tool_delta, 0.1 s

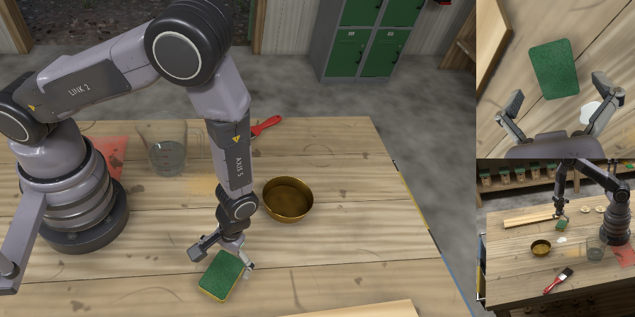R 8 666 297, -8 99 -15, -87 0 50, 92. Camera 732, 4 75 66, 100 -6 0

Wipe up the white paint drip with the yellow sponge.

R500500507500500500490
